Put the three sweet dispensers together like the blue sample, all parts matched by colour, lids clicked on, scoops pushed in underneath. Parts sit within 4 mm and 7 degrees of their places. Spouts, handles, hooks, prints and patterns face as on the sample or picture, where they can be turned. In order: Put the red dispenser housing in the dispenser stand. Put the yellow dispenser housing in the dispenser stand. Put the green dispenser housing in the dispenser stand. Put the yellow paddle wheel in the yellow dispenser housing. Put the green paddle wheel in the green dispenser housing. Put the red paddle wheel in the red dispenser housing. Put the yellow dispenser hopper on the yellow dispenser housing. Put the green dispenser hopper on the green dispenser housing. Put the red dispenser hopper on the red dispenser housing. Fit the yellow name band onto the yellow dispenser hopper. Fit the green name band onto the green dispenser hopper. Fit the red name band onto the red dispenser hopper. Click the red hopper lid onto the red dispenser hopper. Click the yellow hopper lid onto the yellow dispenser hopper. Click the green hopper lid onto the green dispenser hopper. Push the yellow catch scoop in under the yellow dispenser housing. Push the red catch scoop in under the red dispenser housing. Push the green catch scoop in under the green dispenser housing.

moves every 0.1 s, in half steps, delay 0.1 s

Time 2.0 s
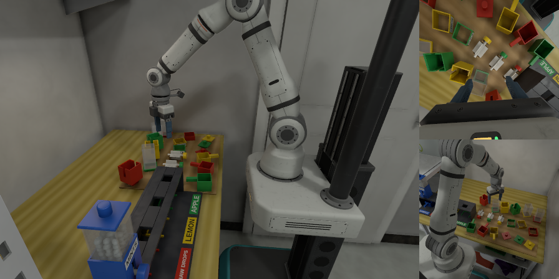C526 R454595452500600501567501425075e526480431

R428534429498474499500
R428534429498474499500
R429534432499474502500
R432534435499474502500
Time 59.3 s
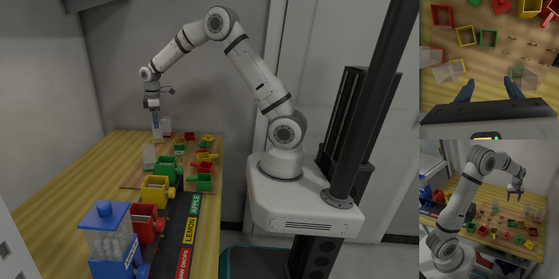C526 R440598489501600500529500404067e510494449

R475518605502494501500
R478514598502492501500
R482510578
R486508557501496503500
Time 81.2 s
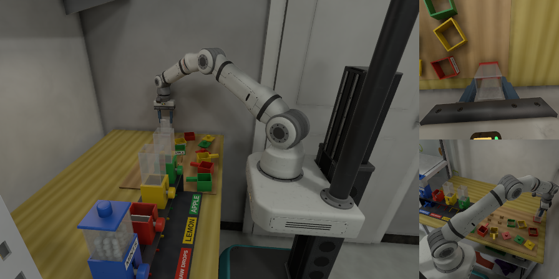C526 R441615540500600500400500504051e503525479

R500470500
R500440500
R500412500
R501394498
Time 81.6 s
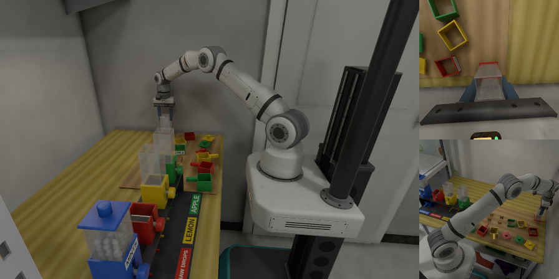C526 R441609540500600500400500504051e504522478

R502384492
R503386482500496500500
R505394464500492500500
R505406443500488500500
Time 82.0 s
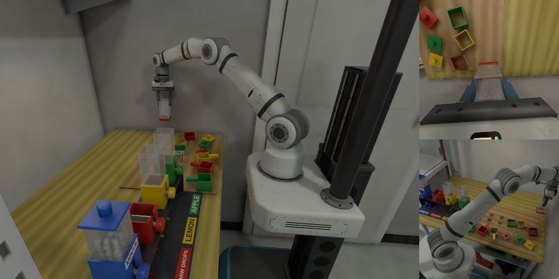C526 R441586539500600500400500503051e507514475

R510422421500482500500
R511440405500478500500
R512456395498476499500
R513466391498476499500
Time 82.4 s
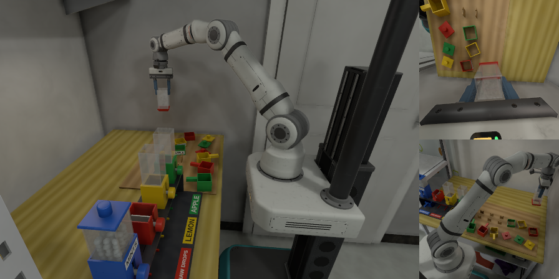C526 R443568520500600501401500488051e515496459

R514472389500476500500
R514472389500476500500
R514472389498476499500
R514474389498476499500
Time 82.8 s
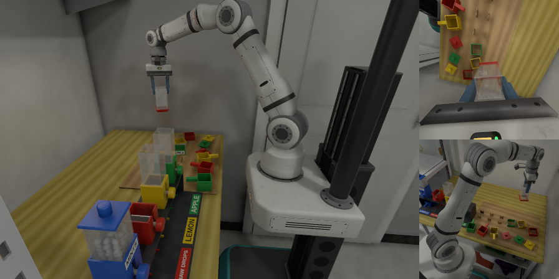C526 R446563500499600501404500473051e521487448

R514474389498474499500
R512472388500474500500
R512472388500476500500
R514472389498476499500
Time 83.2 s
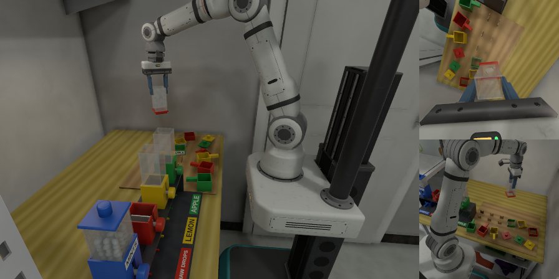C526 R449558476499600501411500455051e530479436

R514472389498476499500
R512472388498476499500
R512472388501474498500
R512472388500474500500
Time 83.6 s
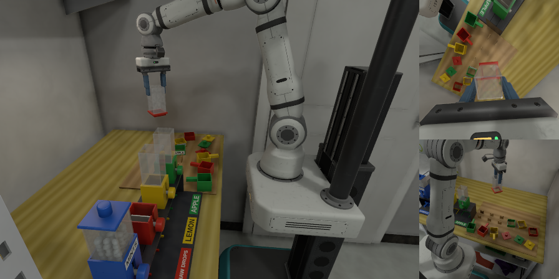C526 R451552452500600500420500440051e538475426

R514474389498476499500
R514474389498476499500
R512474388498476499500
R512472388498476499500
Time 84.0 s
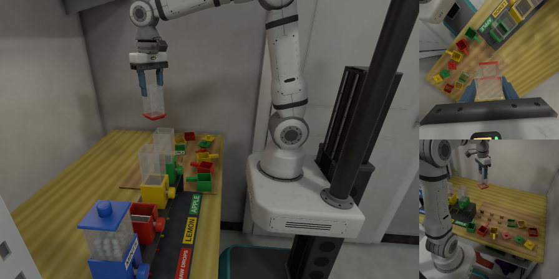C526 R454547429500600501432500426051e545472419

R512472388498474499500
R512472388500474500500
R512474388500476500500
R512474388498476499500
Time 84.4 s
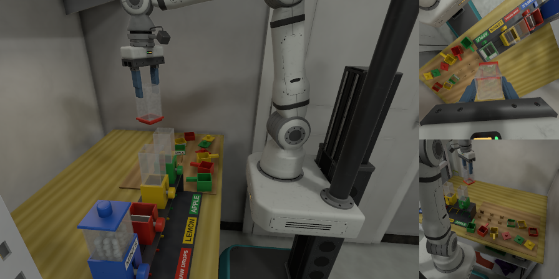C526 R457541405500600501447501415051e548472415

R512474388498476499500
R512474388498476499500
R513474387498474499500
R513474387498474499500
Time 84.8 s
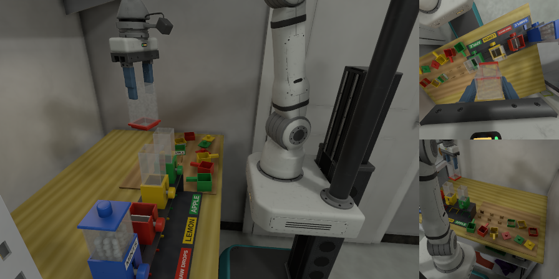C526 R460536381500600501463501407051e547472410

R513478387500476500500
R512490388500476500500
R511520397498476499500
R509550411498480499500
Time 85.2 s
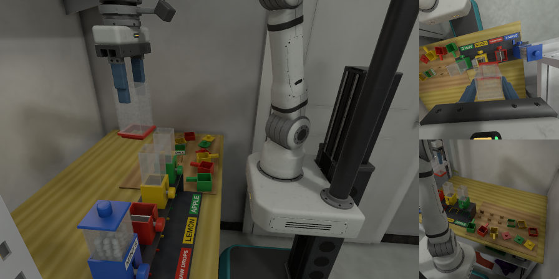C526 R462531357500600501481501402051e542474403

R507582439498486499500
R504602466
R502610488499498502500
R501606498
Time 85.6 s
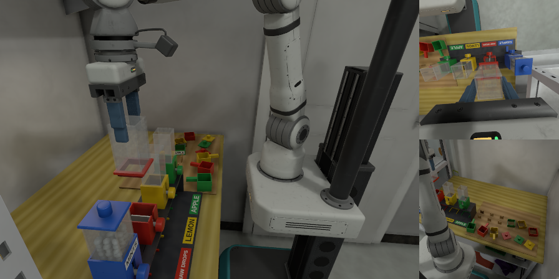C526 R464547343501600500491500400051e538476396

R502584501
R501558503
R499530502
hold
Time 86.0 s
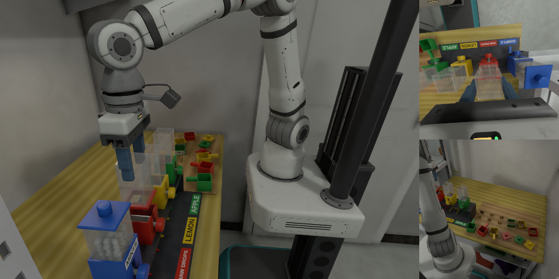C526 R464565343500600500492500400051e536478394

hold
hold
hold
R498514499498498499500
R496526501
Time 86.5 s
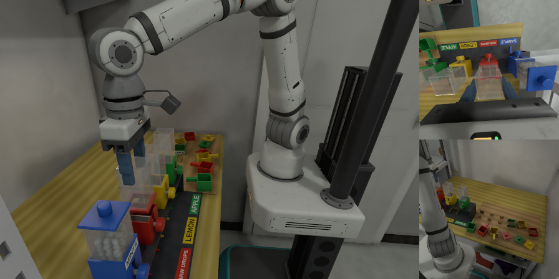C526 R464567343500600500492500400051e535478394

R496530501
R500524500
R502522501
R500522500
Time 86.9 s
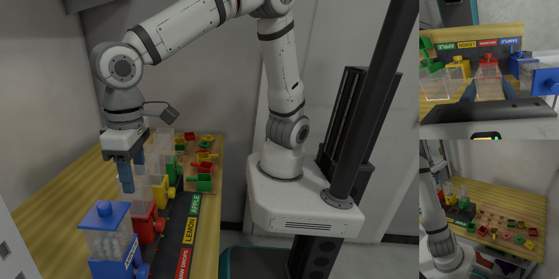C526 R463572343500600499492499400051e533479393

R500524500
R500532500
R500534500
hold
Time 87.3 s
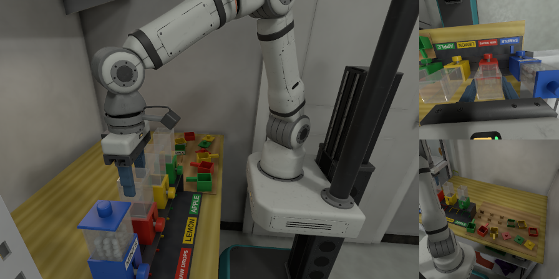C526 R463574343499600499492499400051e533479392

hold
R500518500501500498490
R500504500501500498515
R501502503
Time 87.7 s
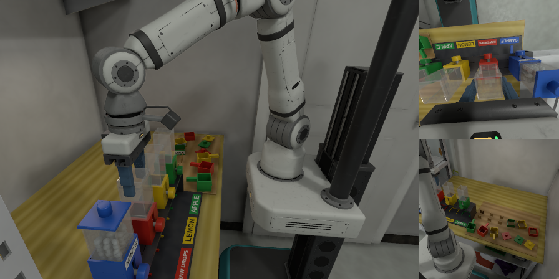C526 R463574343499600499492499400051e533479392

R501502503
hold
hold
hold
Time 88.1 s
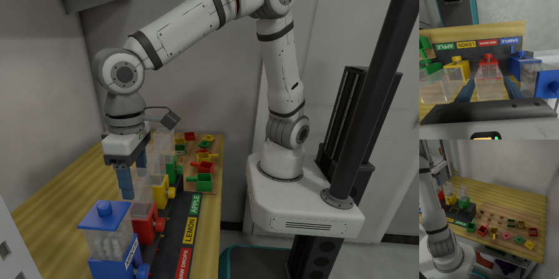C526 R463574343500600499492499400066e533479393

hold
hold
R500472500
R500442500
R500414508500502500500
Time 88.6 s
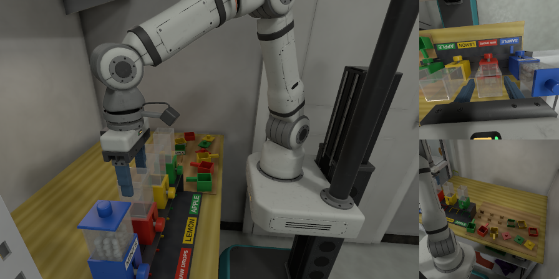C526 R463568343500600499492499400066e535478394

R499406523500504500509
R499414550500510500500
R501436578500514500500
R500468599500518500500
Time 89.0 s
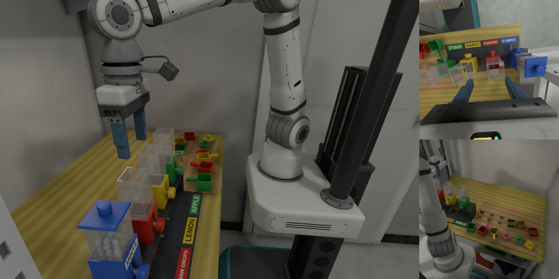C526 R463552350500600499487499401075e539476398

R500496607501520498500
R499514609503522499500
R499522609502522501500
R501524609502520501500
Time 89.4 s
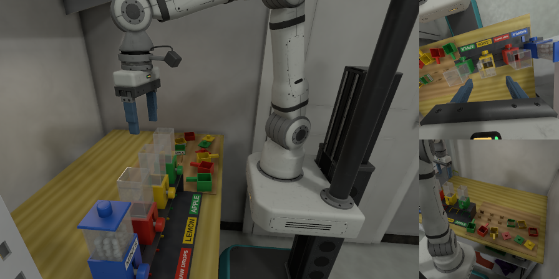C526 R463552373500600499473499404075e545473407

R501524609500520500500
R499526609500520500500
R499526609502520501500
R499524609502520501500
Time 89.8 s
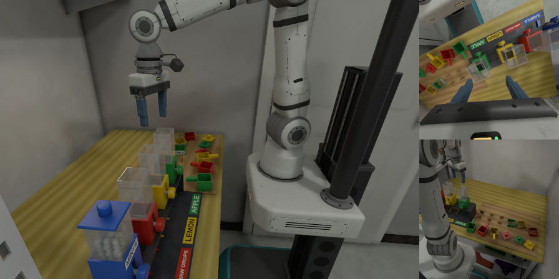C526 R463557396500600499459499409075e550472413

R499524609502522501500
R499524609503522499500
R499524609503520499500
R499524609500520500500
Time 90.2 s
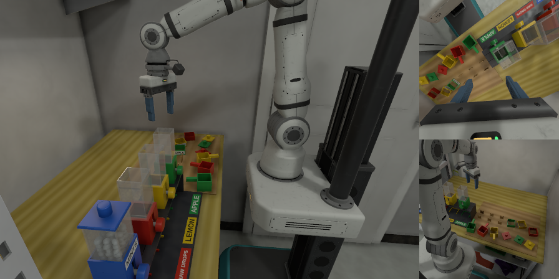C526 R463562419500600499445499416075e550471417

R499524609500522500500
R501524609502522501500
R499526609503520499500
R499526609503520499500
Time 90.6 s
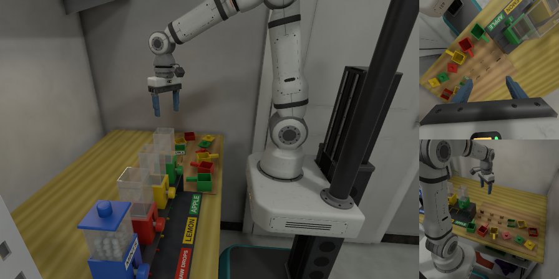C526 R464567442500600499433499426075e547472421

R499524611502520501500
R499524609502520501500
R499524609502522501500
R497526608502522501500
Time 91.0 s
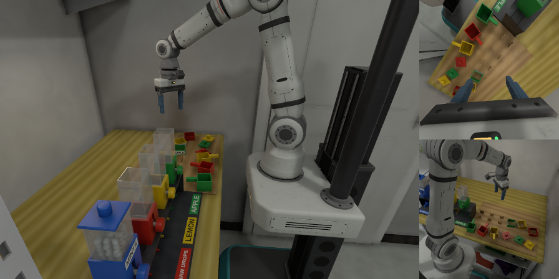C526 R464573465500600499422500437075e540474429

R499526609500520500500
R499524609500520500500
R499528609503520499500
R499538602503520499500
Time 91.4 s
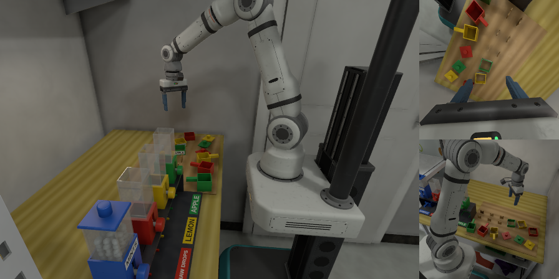C526 R464578488500600499414499450075e533479440

R500552594502518501500
R500572580502516501500
R499588563502512501500
R498600539500508500500
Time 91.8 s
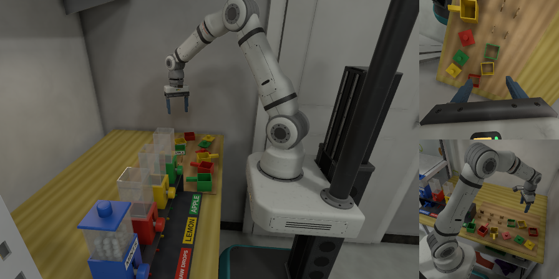C526 R464591507500600500408500461075e526486453

R500606521
R502606507
R502600501502500501500
R501580498
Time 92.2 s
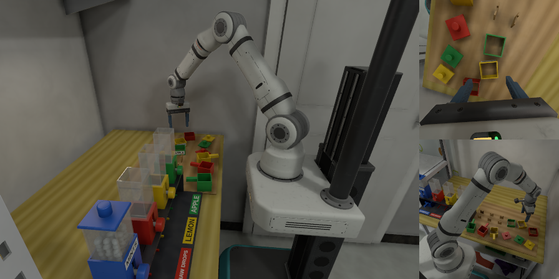C526 R464613511500600499407500463075e518496462

R501556498
R500528500
R500510500
hold
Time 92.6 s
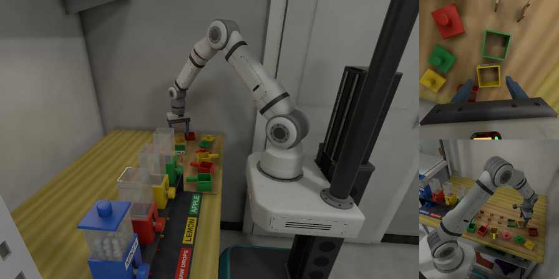C526 R464623511500600500407500463075e513501466

hold
R500518500
R502538501
R502544501
